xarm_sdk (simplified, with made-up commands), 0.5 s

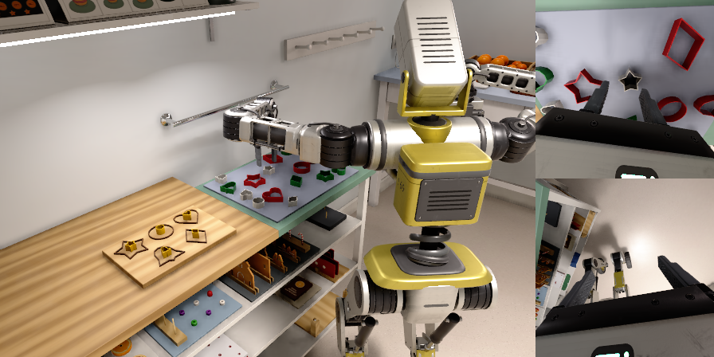R 336 -224 201, 0 0 -100, 0 -100 0, 110. L 491 387 63, 0 0 -100, 50 -86 0, 54. Base. Camera -902 410 722, 88 -2 -47, -3 -100 -3
right.set_servo_cartesian([336.5, -224.0, 200.9, -180.0, 0.0, -0.1])
right.set_gripper_position(850)
left.set_servo_cartesian([491.1, 386.8, 63.4, 180.0, 0.3, 30.3])
left.set_gripper_position(416)
base.move(0.0, 0.0, 0.0)

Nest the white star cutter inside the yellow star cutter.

right.set_servo_cartesian([336.2, -223.7, 201.0, -180.0, 0.0, -0.1])
left.set_servo_cartesian([499.9, 383.0, 50.9, 179.8, 0.0, 30.9])
base.move(-0.1, 0.0, 0.0)
